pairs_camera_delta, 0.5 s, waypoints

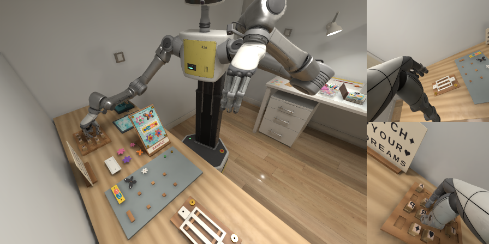R -567 80 973, 5 77 63, -75 44 -48, 10, tips 16 32 134, 17 70 135, 6 47 80, -11 43 71. L 151 -76 464, 4 78 63, 52 -55 65, 104, tips 9 10 133, 25 -112 135, 7 -113 135, -11 -113 131. Base. Camera 712, -4 -78 -63

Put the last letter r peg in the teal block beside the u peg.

R: position x=+0 y=+6 z=+5 grip=-2 thumb thumb_x=+1 thumb_y=+2 thumb_z=+0 index index_x=+0 index_y=+0 index_z=+0 middle middle_x=+0 middle_y=+0 middle_z=+0 ring ring_x=+0 ring_y=+0 ring_z=+0 | L: position x=+0 y=+0 z=+0 | base forward=+0 left=+0 turn_left=+0.0
